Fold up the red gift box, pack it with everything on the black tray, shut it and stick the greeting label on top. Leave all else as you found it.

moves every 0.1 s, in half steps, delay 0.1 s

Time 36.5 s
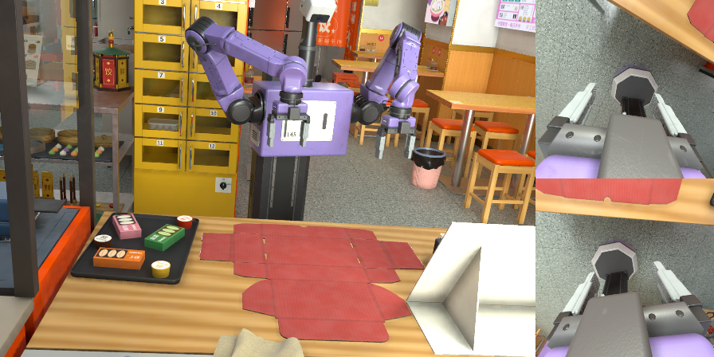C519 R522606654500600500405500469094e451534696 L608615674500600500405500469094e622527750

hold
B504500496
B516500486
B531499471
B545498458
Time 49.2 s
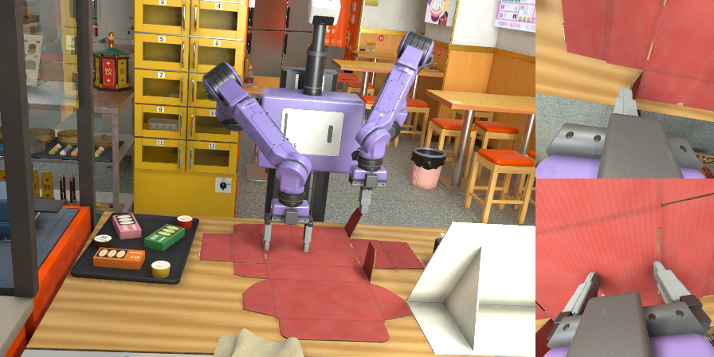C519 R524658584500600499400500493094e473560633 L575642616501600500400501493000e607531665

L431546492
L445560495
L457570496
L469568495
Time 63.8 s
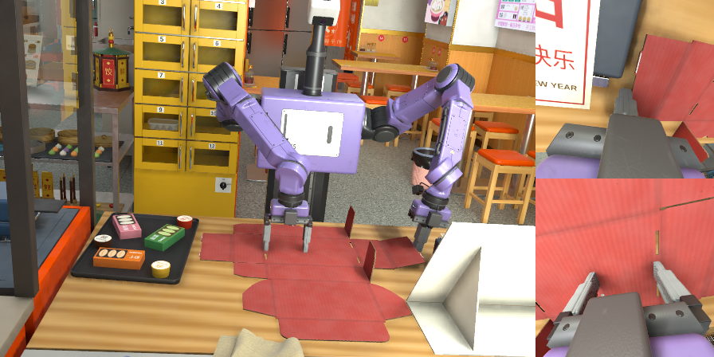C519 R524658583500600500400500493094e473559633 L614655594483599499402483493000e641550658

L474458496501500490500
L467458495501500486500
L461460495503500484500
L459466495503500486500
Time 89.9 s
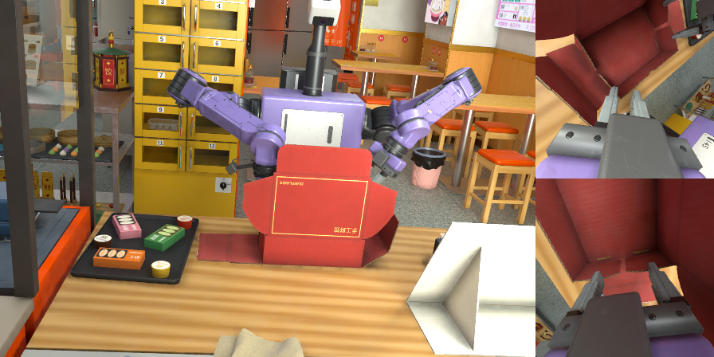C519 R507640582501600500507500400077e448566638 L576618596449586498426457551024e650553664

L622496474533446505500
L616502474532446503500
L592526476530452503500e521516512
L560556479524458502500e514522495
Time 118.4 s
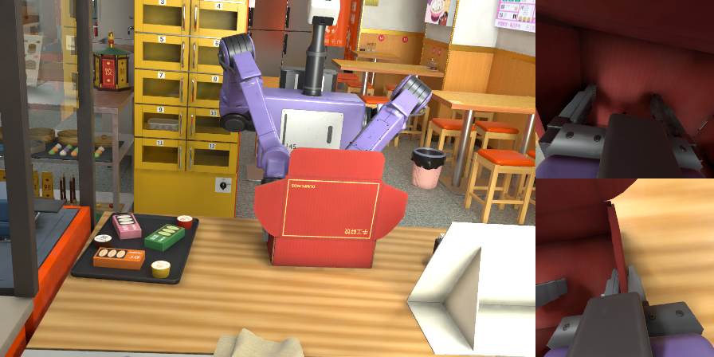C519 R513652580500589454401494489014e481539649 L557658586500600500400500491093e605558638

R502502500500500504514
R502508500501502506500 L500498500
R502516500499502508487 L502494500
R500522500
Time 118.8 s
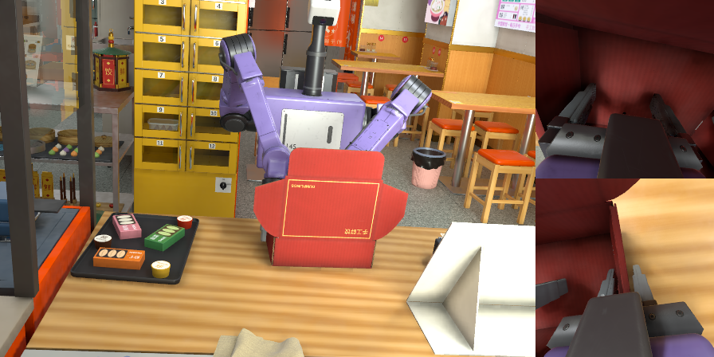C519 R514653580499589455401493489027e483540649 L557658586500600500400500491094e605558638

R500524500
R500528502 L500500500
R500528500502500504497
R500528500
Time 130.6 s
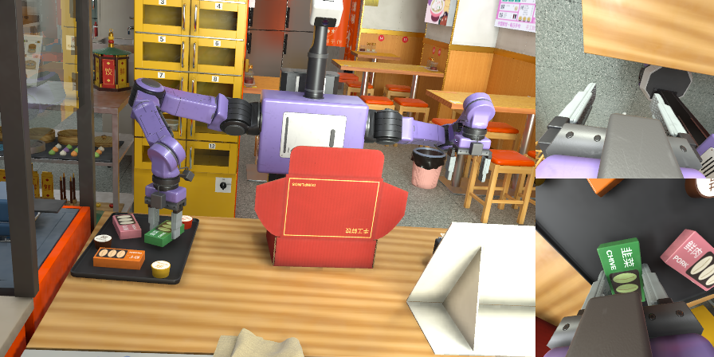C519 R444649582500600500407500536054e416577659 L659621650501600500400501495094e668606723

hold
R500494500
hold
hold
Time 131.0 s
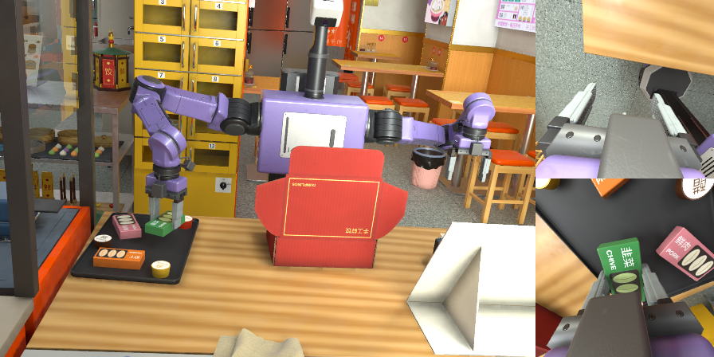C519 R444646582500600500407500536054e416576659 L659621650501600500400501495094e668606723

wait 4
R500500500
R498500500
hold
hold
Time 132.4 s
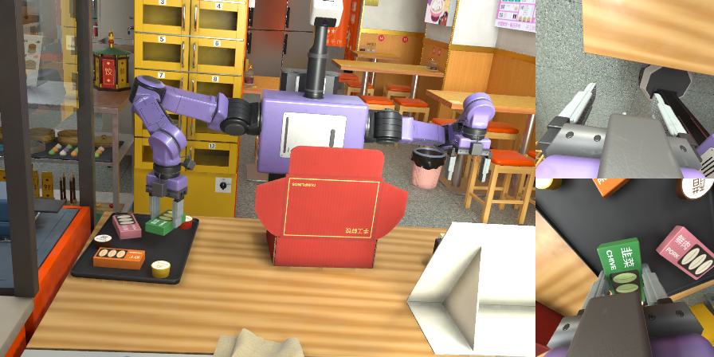C519 R447641582500600500407500536054e416574659 L659621650501600500400501495094e668606723

R609426505500490500500
R629458503502486500500e544446456
R637482502500484500500e552452447
R643496502500482500500e557458441
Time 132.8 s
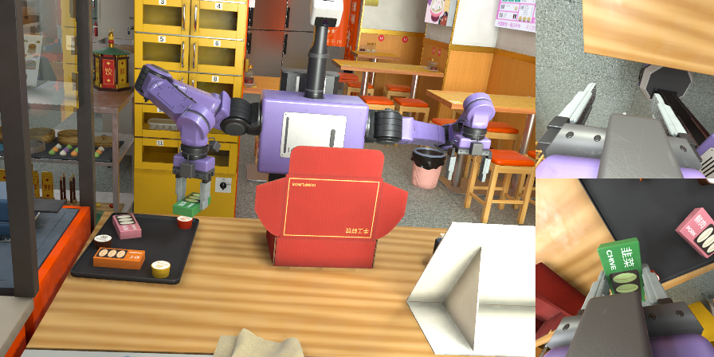C519 R467631582499600500405499530054e423565652 L659621650501600500400501495094e668606723

R645500504500482498500e565462438
R645500504500482498500e573464438
R645502504500482498500e579468439
R645502504500482498500e585472439
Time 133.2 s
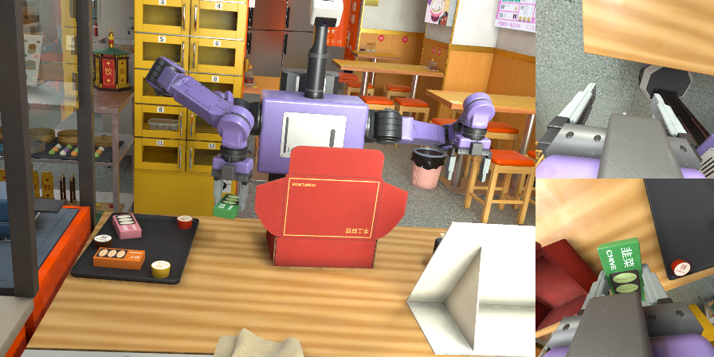C519 R491631583499600500402499520054e435558642 L659621650501600500400501495094e668606723

R645502504500482498500e589480440
R645500504500482498500e596484444
R645500504500482498500e600490447
R645500504500482498500e604494453
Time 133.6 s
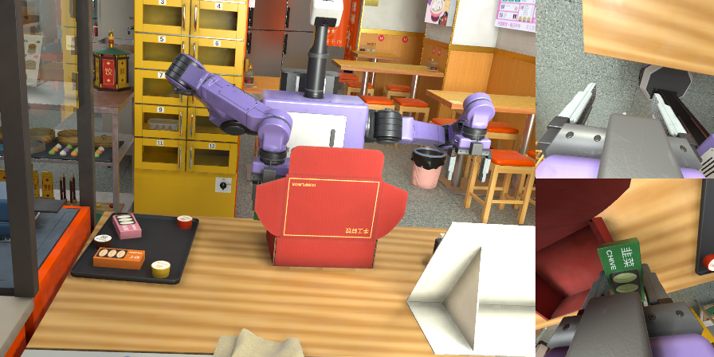C519 R516631583499600500400499509054e452555632 L659621650501600500400501495094e668606723

R645502504500482498500e609500457
R645500502500482498500e613506462
R645500502500480498500e616512468
R645504502500482498500e618520474
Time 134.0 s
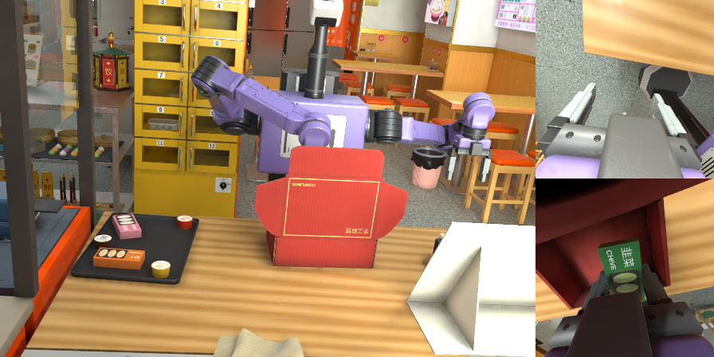C519 R540631584499600501400499498054e471555625 L659621650501600500400501495094e668606723

R639512504498482498500e615528478
R607542503498488498500
R568574502498492498500
R534596501
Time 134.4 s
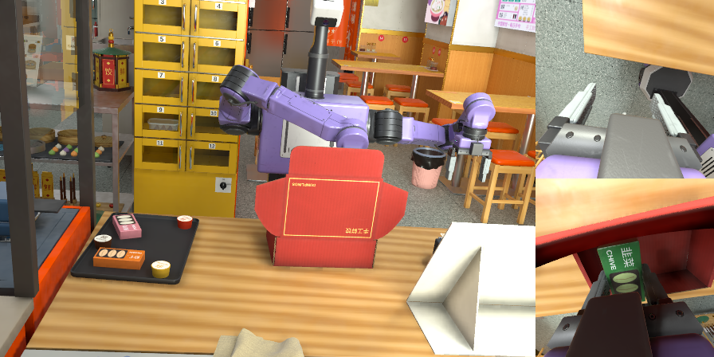C519 R560637585499600501400499490054e488561622 L660621650501600500400501495094e668606723

R516598499e520548480
R510588499
R508574499
R504550500
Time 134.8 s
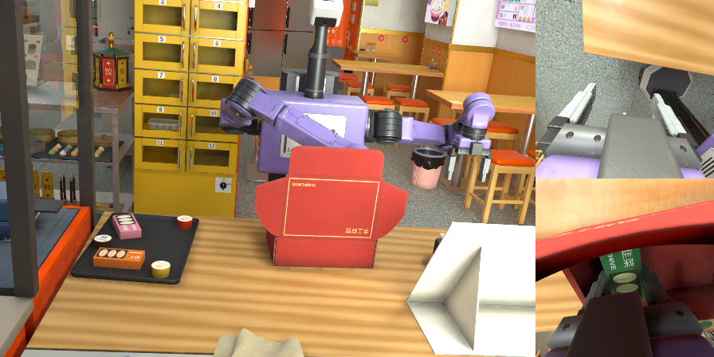C519 R563652585499600500401499490054e492568619 L659621650501600500400501495094e668606723

R500528500
R498512500
R500508500500500498514
R500504500500500500506
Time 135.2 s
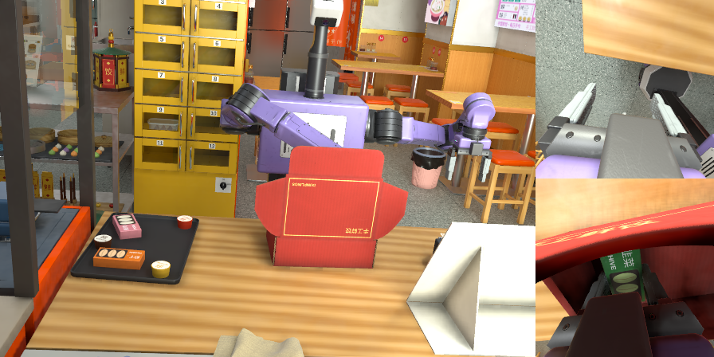C519 R563656585500600500401500490066e493570618 L659621650501600500400501495094e668606723

hold
hold
hold
hold
R498452500
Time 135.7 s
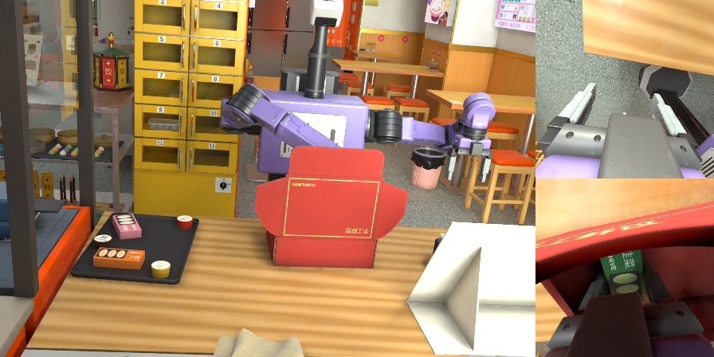C519 R563657585499600500401499490060e493570618 L659621650501600500400501495094e668606723

R494406499e479458514
R490368499e472444520
R478370500500498500500
R443402495502492500500
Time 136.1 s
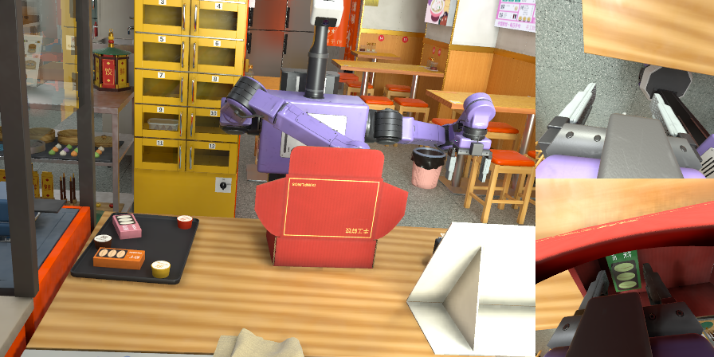C519 R562641584500600500401500490060e489562621 L660621650501600500400501495094e668606723

R405442488502488500500
R374476485502484500500e386486510
R360492484502482500500e379500512
R356500484500482500500e379508516
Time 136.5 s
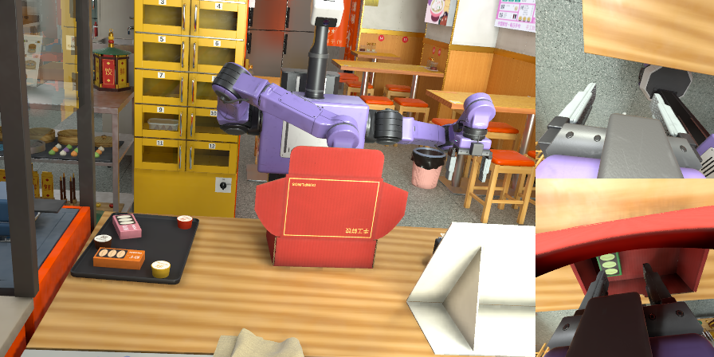C519 R546631582500600500402500483060e472558623 L660621650500600500400501495094e668606723

R356500484500482502500e384512524
R358500484500482502500e388516530
R358502486502480502500e395520535
R356502484502480502500e399524541
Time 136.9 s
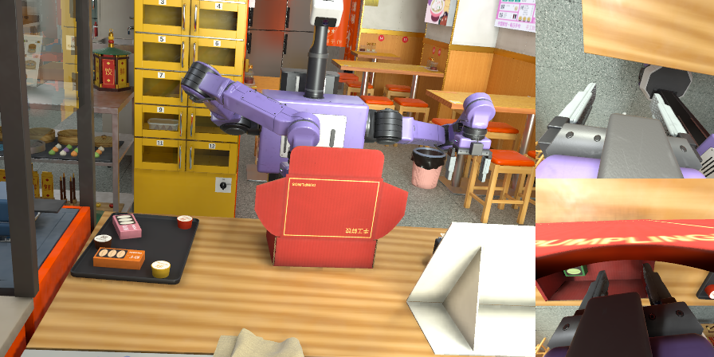C519 R522631580500600499404500472060e452560628 L660621650501600500400501495094e668606723

R356502484502480502500e405528544
R356502482500480502500e412532546
R358504482500478502534e420536545
R359504476500472502500e429538542
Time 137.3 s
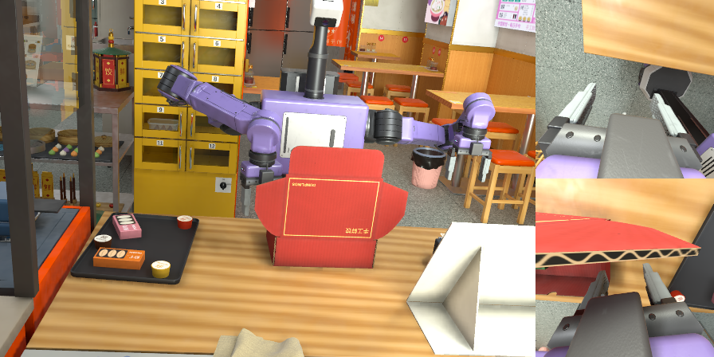C519 R498631577500600500408500461063e437565636 L659621650501600500400501495094e668606723

R361508470502464502500e441540537
R371508465502458502500e454540528
R382512462500454502500
R396512461500454500500
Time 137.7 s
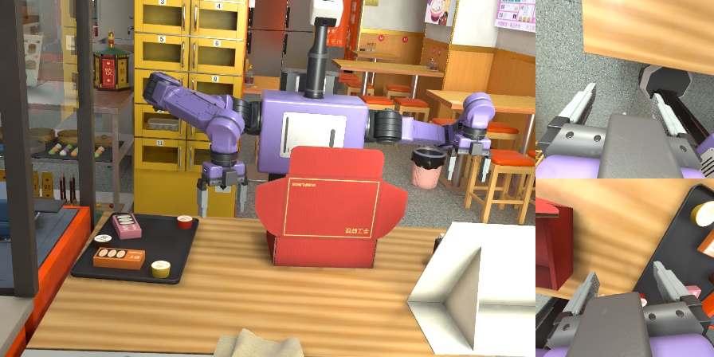C519 R476632572500600500418500442094e428572641 L659621650501600500400501495094e668606723

R404512462500452500500
R408512462500452502500
R410510461500452502500
R410510459498454502500
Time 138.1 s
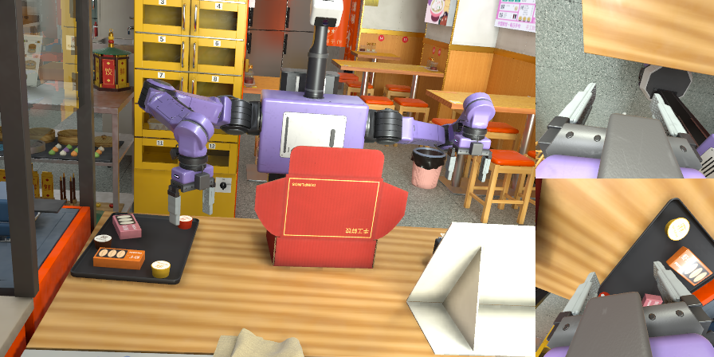C519 R459634565500600501438501422094e426576641 L659621650501600500400501495094e668606723

R410510459500454500500
R410512461500454500500e503526488
R410510461500452500500
R410512461498452500500
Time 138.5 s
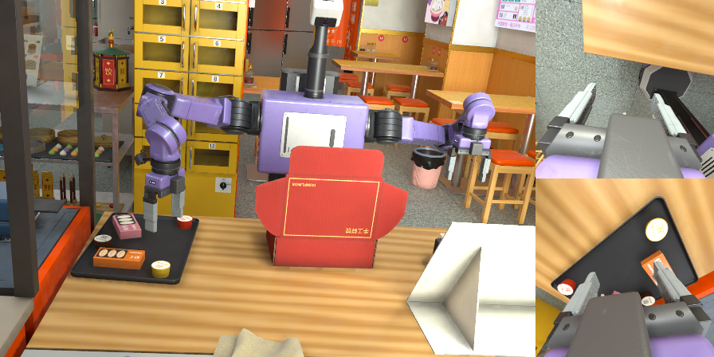C519 R444635558500600501462501408094e427580639 L659621650501600500400501495094e668606723

R410510459498452502500
R412510459498452502500
R416510461498456502500
R441508473498468500500
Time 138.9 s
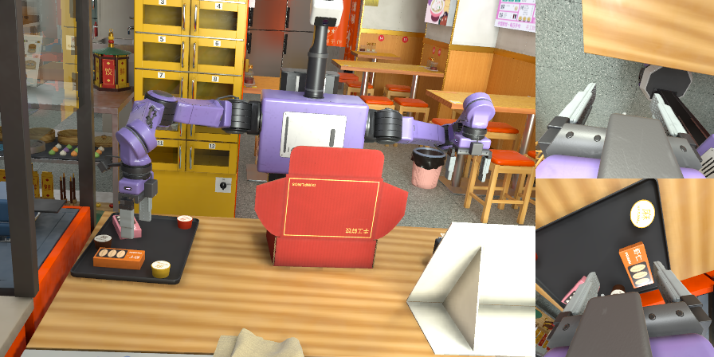C519 R429637551500600501490501401094e431583634 L659621650501600500400501495094e668606723

hold
R492500495
hold
hold
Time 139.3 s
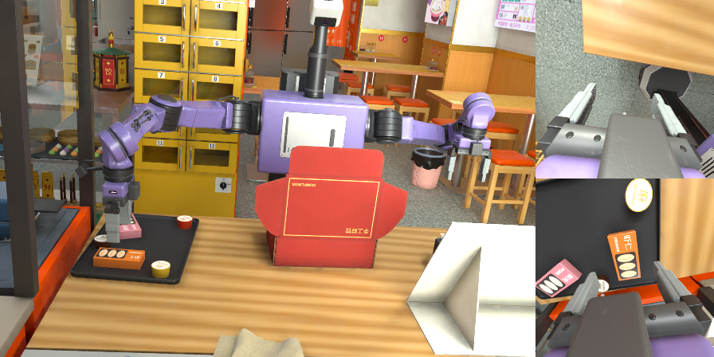C519 R423638549500600500500500400094e433584632 L659621650501600500400501495094e668606723

hold
R500532498500502500486
R498566496
R498594496
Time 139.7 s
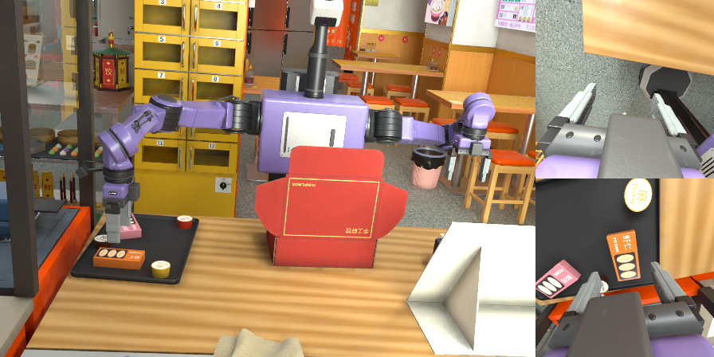C519 R423642548500600500500500400080e433585632 L659621650501600500400501495094e668606723

R498594496e501542494
R500568500
R500536500
R500514500
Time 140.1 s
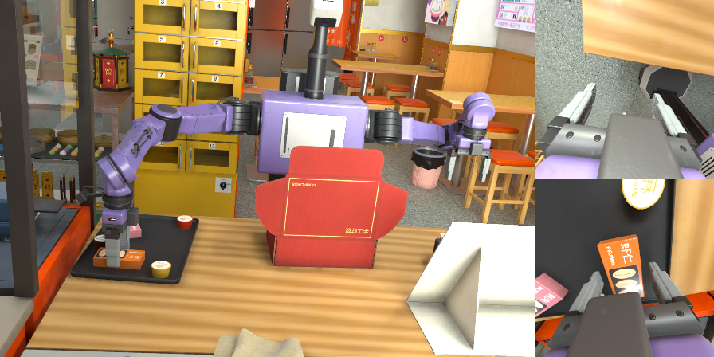C519 R423655548500600500500500400080e433591631 L659621650501600500400501495094e669606723

R500506500
hold
hold
hold
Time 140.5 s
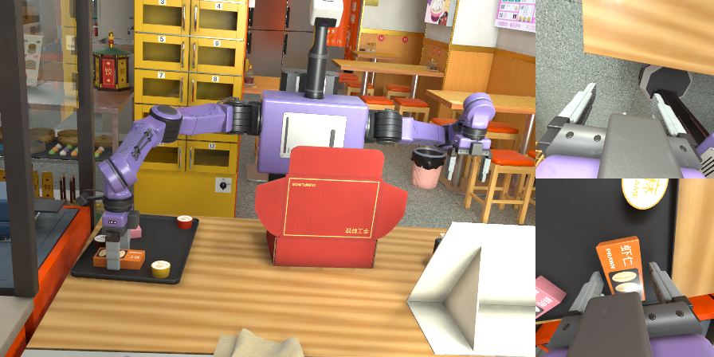C519 R423656548500600500499500400080e433591631 L659621650501600500400501495094e669606723

R500500500500500500468
hold
R500500500
hold
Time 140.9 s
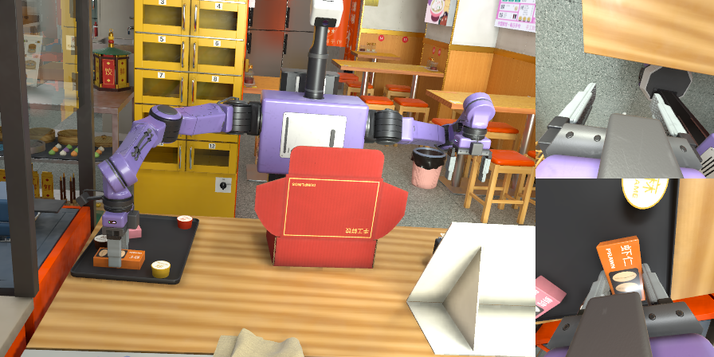C519 R423656548500600500499500400054e433591631 L659621650501600500400501495094e669606723

R500494500
R500462500500500500493
R500430500500500500504
R500432500
R500458502
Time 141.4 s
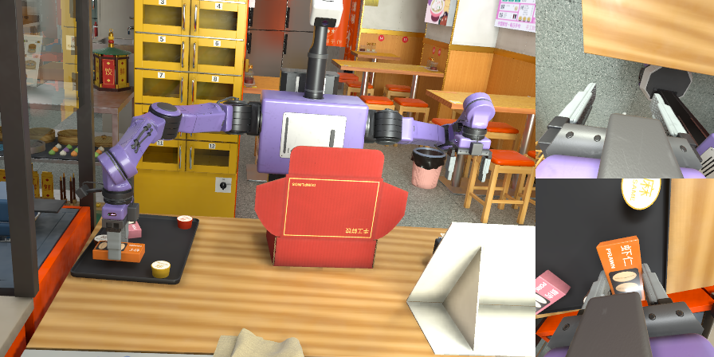C519 R423648548500600500500500400054e433588631 L659621650501600500400501495094e669606723

hold
hold
hold
hold
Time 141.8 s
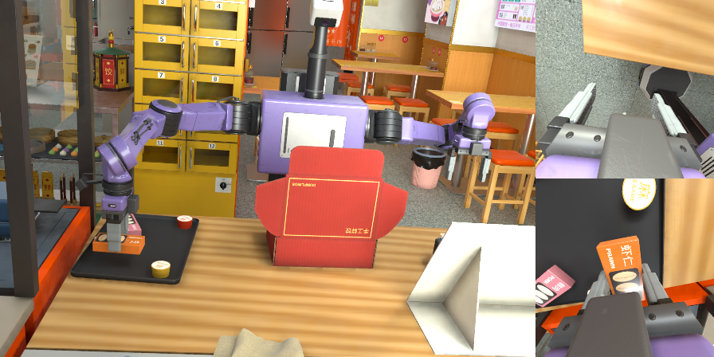C519 R423646548500600500499500400054e433587631 L659621650501600500400501495094e669606723

hold
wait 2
R523460506
R543422514500504500500
R568408524500516500500
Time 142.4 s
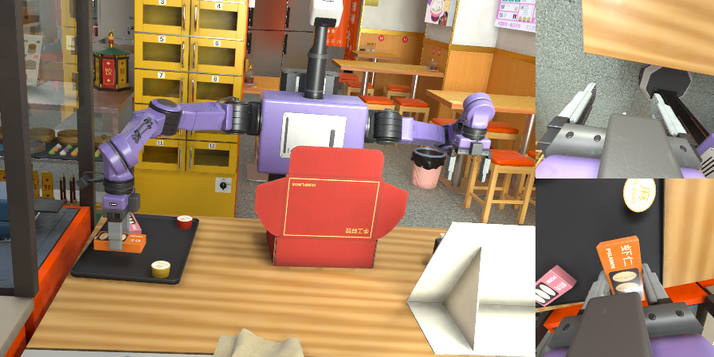C519 R426641549500600500499500400054e432584633 L659621650501600500400501495094e669606723

R577424532500530500500e478464530
R579456533502540500500e482474526
R573480532502544500500e484486521
R569494532502546500500e488486519
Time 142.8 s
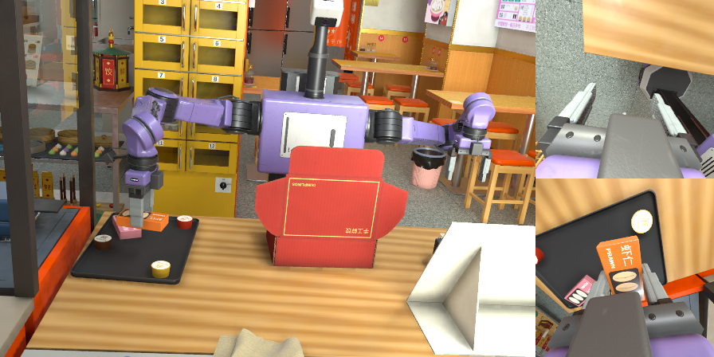C519 R438631554499600500479500402054e429579637 L659621650501600500400501495094e668606723

R567498532502548500500
R567498532500548500500
R567500532500548498500
R567500532500548498500
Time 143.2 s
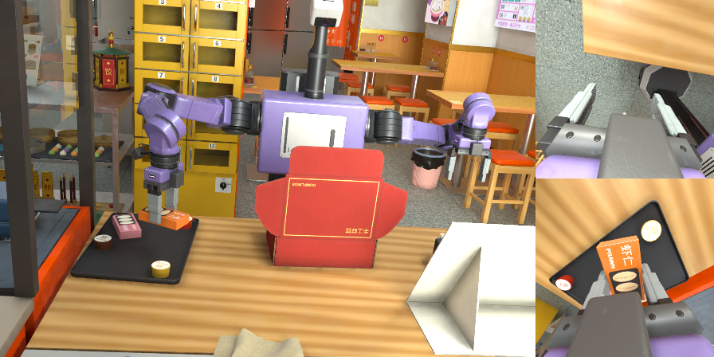C519 R450631559499600500453499412054e427576640 L659621650501600500400501495094e668606723

R567500532502548498500
R567498532502546500500
R567500532502546500500e504486502
R567498532500546500500e504486502
